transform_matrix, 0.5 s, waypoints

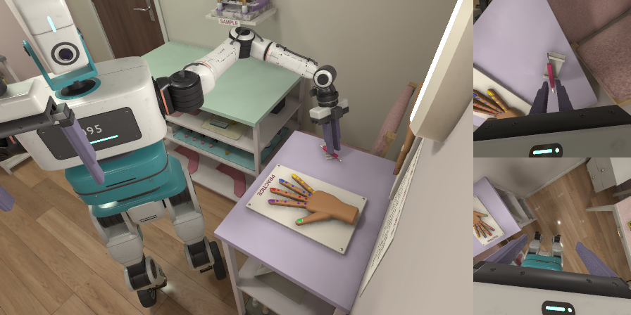R 372 -25 422, 0 0 -100, 0 -100 0, 128. L 138 698 45, 34 6 -94, -19 98 0, 20. Base. Camera 751 183 739, -70 18 -69, 32 94 -9
right matrix: 1.000 0.000 0.000 0.372 0.000 -1.000 0.000 -0.025 0.000 0.000 -1.000 0.422; gripper: 0.128
left matrix: -0.922 -0.189 0.339 0.138 -0.179 0.982 0.063 0.698 -0.345 -0.003 -0.939 0.045; gripper: 0.020
base: 0.000 0.000 0.000

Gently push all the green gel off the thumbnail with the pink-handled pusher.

right matrix: 1.000 0.000 0.000 0.372 0.000 -1.000 0.000 -0.026 0.000 0.000 -1.000 0.422
left matrix: -0.923 -0.182 0.340 0.144 -0.171 0.983 0.063 0.699 -0.345 0.000 -0.938 0.031
